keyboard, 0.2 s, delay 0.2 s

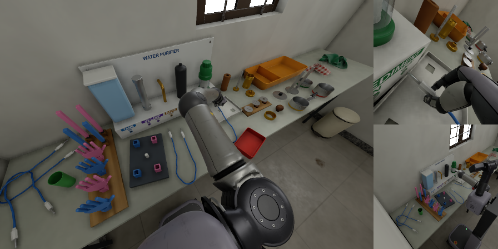R 200 584 598, -10 97 20, 88 -1 47, 2, tips 13 30 104, 13 51 105, 6 38 53, -8 36 47. Base. Head -29 53. Camera 624, 0 80 60, 100 0 0

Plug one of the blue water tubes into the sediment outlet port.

> a2 r1 w4 x2
